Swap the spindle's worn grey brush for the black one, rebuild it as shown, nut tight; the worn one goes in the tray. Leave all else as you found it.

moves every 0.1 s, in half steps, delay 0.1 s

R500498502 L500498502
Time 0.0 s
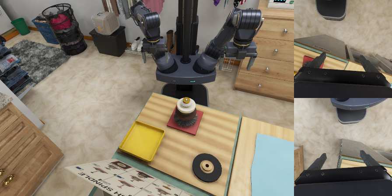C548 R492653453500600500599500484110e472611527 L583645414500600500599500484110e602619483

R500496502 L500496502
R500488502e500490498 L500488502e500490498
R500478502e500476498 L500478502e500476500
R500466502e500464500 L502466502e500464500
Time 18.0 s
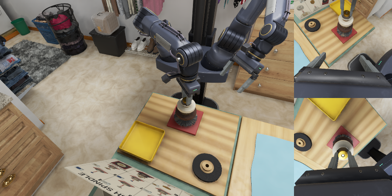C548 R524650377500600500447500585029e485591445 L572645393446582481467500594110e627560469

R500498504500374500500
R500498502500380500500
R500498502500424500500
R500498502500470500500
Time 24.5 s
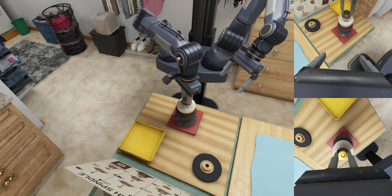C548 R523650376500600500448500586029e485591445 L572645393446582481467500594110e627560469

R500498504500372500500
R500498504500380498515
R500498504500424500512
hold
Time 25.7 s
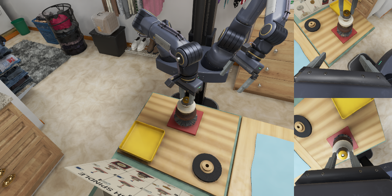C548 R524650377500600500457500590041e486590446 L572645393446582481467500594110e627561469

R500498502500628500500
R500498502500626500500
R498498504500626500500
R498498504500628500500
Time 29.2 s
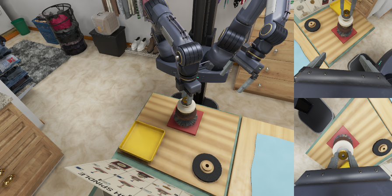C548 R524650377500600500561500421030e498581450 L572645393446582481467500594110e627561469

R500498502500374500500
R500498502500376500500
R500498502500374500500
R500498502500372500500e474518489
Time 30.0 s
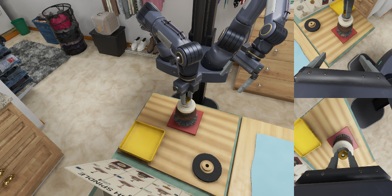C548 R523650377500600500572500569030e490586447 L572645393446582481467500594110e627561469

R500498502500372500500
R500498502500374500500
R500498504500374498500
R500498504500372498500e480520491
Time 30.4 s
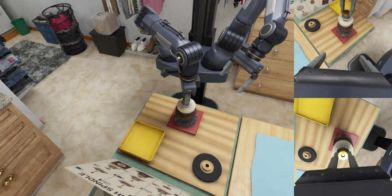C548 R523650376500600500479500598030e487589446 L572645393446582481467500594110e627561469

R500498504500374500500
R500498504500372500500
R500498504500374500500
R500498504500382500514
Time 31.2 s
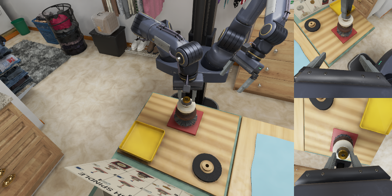C548 R524649377500600500401500511041e483594444 L572645393446582481467500594110e627561469

R498500502500548500500
R500500502500592500500e506494502
R500498504500616500500
R498498504500620500500
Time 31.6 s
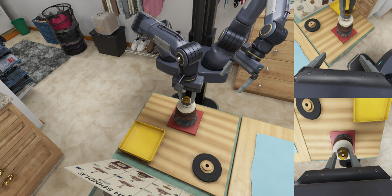C548 R524650377500600500420500560041e484592444 L572645393446582481467500594110e627561469

R498498502500620500500
R500498502500620500500
R500498502500618500500
R500498504500618500500e512490504
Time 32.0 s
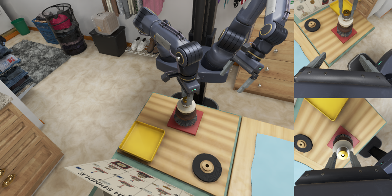C548 R524650377500600500493500600041e487589446 L572645393446582481467500594110e627561469

R500498504500618500500
R498498504500620500500
R498498502500620500500
R498498502500618500500
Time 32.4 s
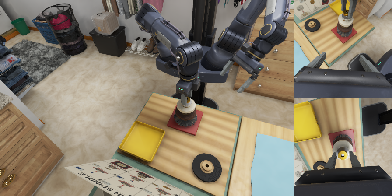C548 R524649377500600500562500578041e489587447 L572645393446582481467500594110e627561469

R500498502500620500500
R500498504500618500500
R500498502500618500500e512492502
R498498502500618500500
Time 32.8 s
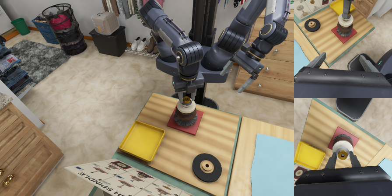C548 R524649377500600500600500494041e494583449 L572645393446582481467500594110e627561469

R498500502500618500500
R500498504500622500500
R500498504500620500500
R500498504498610500460
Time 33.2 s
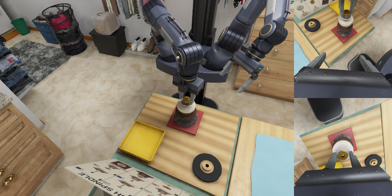C548 R524649377500600500562501421041e498581450 L572645393446582481467500594110e627560469

R498498502498572500500
R498498502500530498500
hold
R500498504500492500500
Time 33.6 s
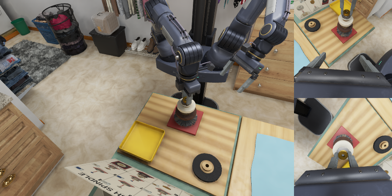C548 R524649377501600500533500406030e499581451 L572645393446582481467500594110e627560469

R500498504500450500500
R500498504500406500500
R498498502500382500500
R498498502500378500500
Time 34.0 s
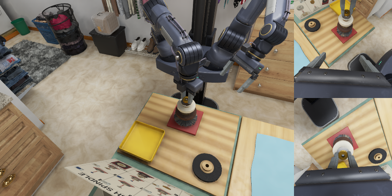C548 R524649377500600500570500428029e498581450 L572645393446582481467500594110e627560469

R498498502500374500500e474516491
R500498502500378500500
R500498502500376500500
R500498502500376500500
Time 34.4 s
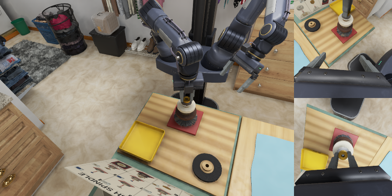C548 R523649377500600500598500519029e492584448 L572645393446582481467500594110e627560469

R500498502500374498500
R500498502500376498500
R500498502500378500500
R502498502500376500500
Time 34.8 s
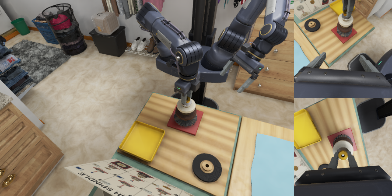C548 R523649377500600500548500588029e489587447 L572645393446582481467500594110e627560469

R502498502500376498500e480520491
R502498502500374498500
R502498504500374498500
R502498504500374498500
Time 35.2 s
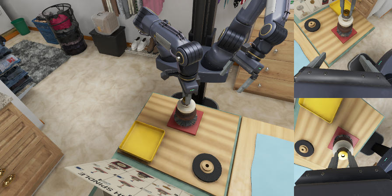C548 R523649376500600500462500592029e486590445 L572645393446582481467500594110e627560469

R502498504500378500500
R502498504500386500500
R500496504500424500500e490516492
R500494504500470498500
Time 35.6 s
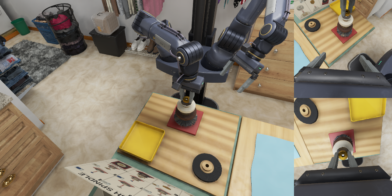C548 R523649376500600500411500545029e484592444 L572645393446582481467500594110e627560469

hold
R500496504
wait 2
R500484504
R498470506500502500500
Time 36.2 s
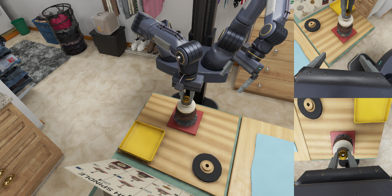C548 R523649376500600500408500539029e483593444 L572645393446582481467500594110e627561469

R494462510500508500500
R483464517500516500500 L496498502500500500488
R467476531500534500500 L486500499
R452492544500554500500 L470500495
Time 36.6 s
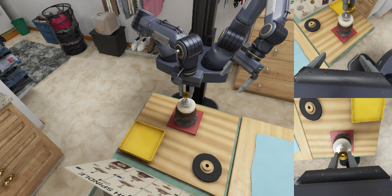C548 R522642379500600500411500547029e481589448 L571645393446582481467500594110e627560469

R435502561500576500500 L443500486
R425506571502588500500 L419498477
R421510575502592500500 L399500470
R425520571502590500500 L391500468
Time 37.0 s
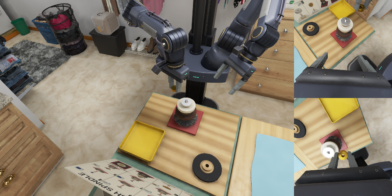C548 R510642389500600500442500581029e472582458 L561645389446582482467500594098e624560462

R435542563500582500500 L397500470
R448566552500572500500 L413498474
R456588544500566500500 L435498481498500502500
R462594536500558500500e478508511 L454498488
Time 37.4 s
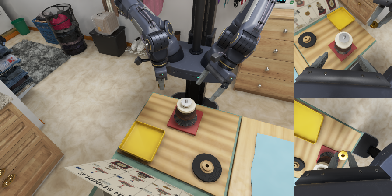C548 R497651401500600500498500600029e465576472 L541646383446582482467500594098e615559447

R469592533500554500500 L468498493
R473580529500546500500 L474498493
R481556521500532500500
R487536513500520500500 L496498500
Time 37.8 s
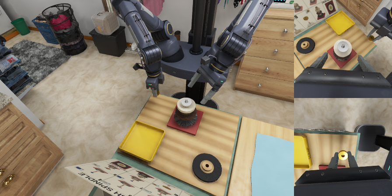C548 R490670408500600500535500594029e462577473 L533646380446582481467500594098e611560442

R494514508500510500500
hold
R500498502
hold
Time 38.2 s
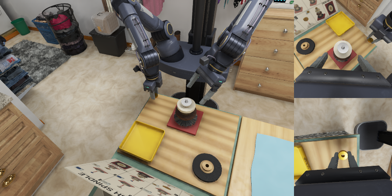C548 R488675409500600500544500590029e461578473 L532646380446582481467500594098e610560442

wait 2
R502498502
L502498500
R502498500
hold
L502500502
hold
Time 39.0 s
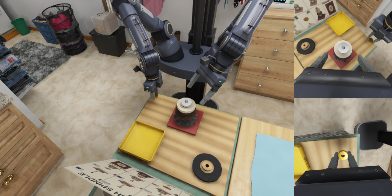C548 R488674409500600500544500590029e461578472 L533646380446582481467500594098e610560442

L500500502
L490506500
L480514495
L464526491
L457534486
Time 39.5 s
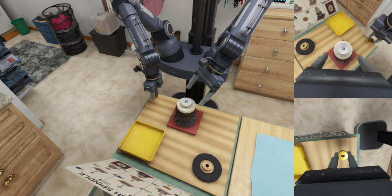C548 R488674409500600500544500590029e461578472 L530648379446582481467500594098e607561438

L460534488
L472530493
L486526497
L494520500
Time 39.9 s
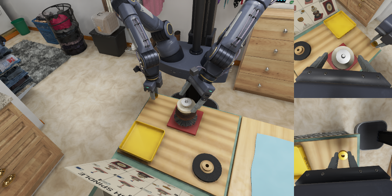C548 R488675409500600500544500590029e461578473 L522655376446582481467500594098e601563432

L498512502
hold
hold
L502498502500500500470
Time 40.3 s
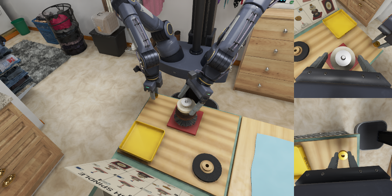C548 R488674409500600500544500590029e461578473 L522657376446582481467500594098e600563431

hold
hold
hold
hold
hold
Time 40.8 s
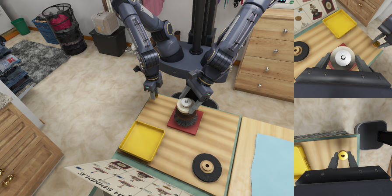C548 R488674409500600500544500590029e461578473 L522657376446582481467500594079e600563431

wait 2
L500492502
L500482502
L500466502
L500452502
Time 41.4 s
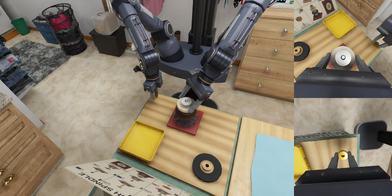C548 R488675409500600500544500590029e461578472 L522654376446582481467500594079e601562433

L500440502
L502438500
L506446496
L512460491
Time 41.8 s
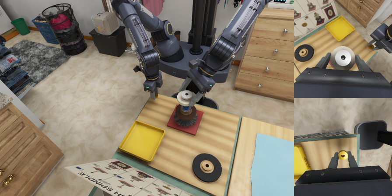C548 R488674409500600500544500590029e461578472 L522643376446582481467500594079e603560438

R502500502 L523478481
L533490473
L544502464
L550514456
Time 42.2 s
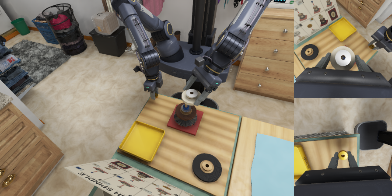C548 R488675409500600500544500590029e461578472 L529640370446582481467500595079e606561437

R500498502 L554534452
L554550452
L554568454
L550578456
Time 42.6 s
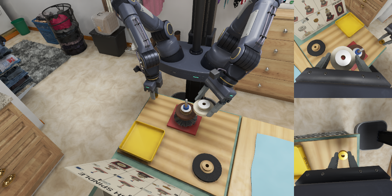C548 R488675409500600500544500590029e461578472 L539650360446582481467500595079e606564431

L550586458
L544580462
L537574470
L529566477
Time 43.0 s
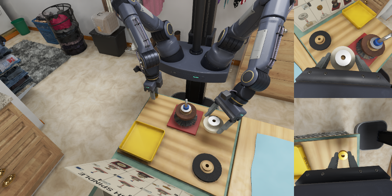C548 R488675409500600500544500590029e461578473 L549667352446582481467500595079e607571419

L519558487
L512550492
L506536498
L502522500
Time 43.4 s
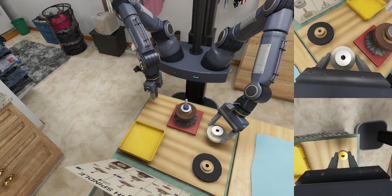C548 R488675409500600500544500590029e461578473 L551678349446582481467500595079e608576413

L500508502
hold
hold
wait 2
L500502502
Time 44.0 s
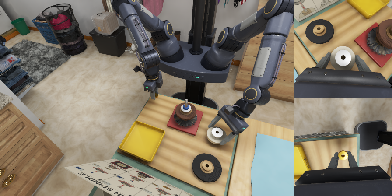C548 R488675409500600500544500590029e461578473 L551680349446582481467500594079e608577412

L500508502
L500514500
L500514500
L500512502
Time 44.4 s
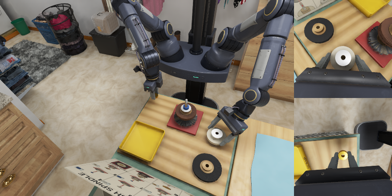C548 R488675409500600500544500590029e461578473 L551682349446582481467500594079e608579410

L500510504500500500519
L500506502
hold
L500498502
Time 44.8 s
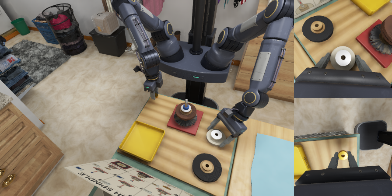C548 R488675409500600500544500590029e461578473 L551684349446582481467500594089e608580409

hold
hold
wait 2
L500488502
L500474502
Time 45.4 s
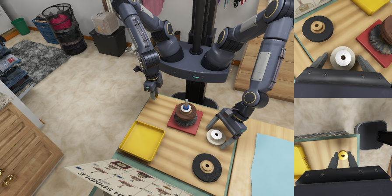C548 R488675409500600500544500590029e461578473 L551684349446582481467500594098e608580409

L498450504
L496436508500500500512
L489430520
L478438537
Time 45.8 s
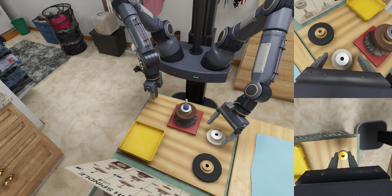C548 R488675409500600500544500590029e461578473 L551673350446582481467500594098e607575414

L466450557
L457460574
L453466582
L451466584
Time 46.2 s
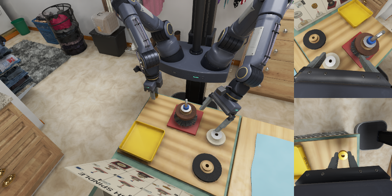C548 R488675409500600500544500590029e461578472 L542663364446582481467500594110e606566427

L451468580
L459474570
L472482551
L483488533
